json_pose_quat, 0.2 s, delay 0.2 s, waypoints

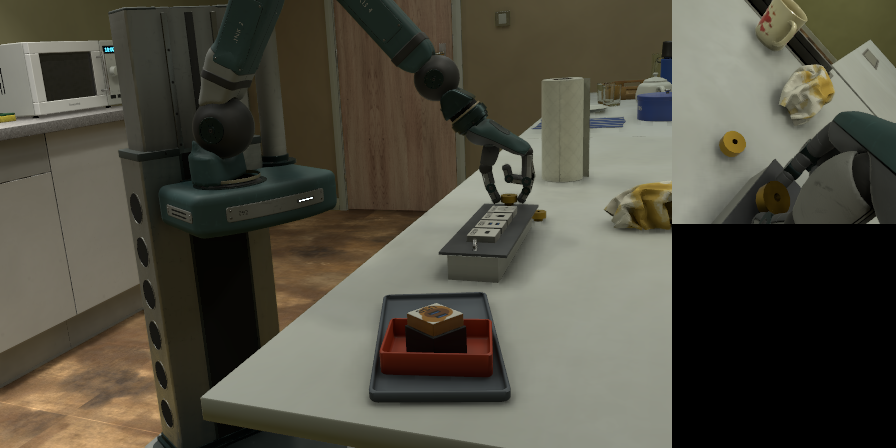R 451 331 59, 0 0 -100, 78 62 0, 16, tips 16 26 124, 15 68 125, 6 45 69. Base. Camera 1216 -565 318, -80 55 -24, 58 81 -8
{"arm": {"position": [0.451, 0.331, 0.059], "rotation": [0.000, 0.434, 0.901, 0.001], "gripper": 0.016, "thumb": [0.016, 0.026, 0.124], "index": [0.015, 0.068, 0.125], "middle": [0.006, 0.045, 0.069]}, "base": [0.000, 0.000, 0.000]}

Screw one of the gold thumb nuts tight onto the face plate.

{"arm": {"rotation": [-0.003, 0.429, 0.903, -0.002], "gripper": 0.010, "thumb": [-0.002, 0.031, 0.124], "index": [0.032, 0.063, 0.125]}}
